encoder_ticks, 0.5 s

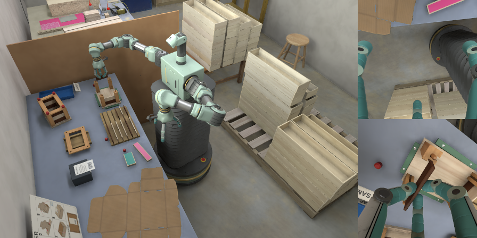R joints 95 80 -88 91 -129 120 70, 414 -547 158, 0 0 -100, 17 99 0, 12, tips 0 -10 147, 14 8 146, -13 9 147. L joints 128 65 -99 111 -117 137 -79, 382 353 320, 0 0 -100, 24 -97 0, 142, tips 0 82 147, 71 -41 147, -71 -41 147. Torso joints 308. Base. Camera 911 1228 1444, -40 -57 -72, -82 58 0
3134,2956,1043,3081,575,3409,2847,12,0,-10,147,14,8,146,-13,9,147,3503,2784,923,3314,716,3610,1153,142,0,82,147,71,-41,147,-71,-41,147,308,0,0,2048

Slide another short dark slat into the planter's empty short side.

3127,2956,1044,3082,579,3399,2851,0,0,-2,143,11,3,145,-13,3,145,3504,2784,923,3314,716,3610,1153,142,0,82,147,71,-41,147,-71,-41,147,308,0,0,2048
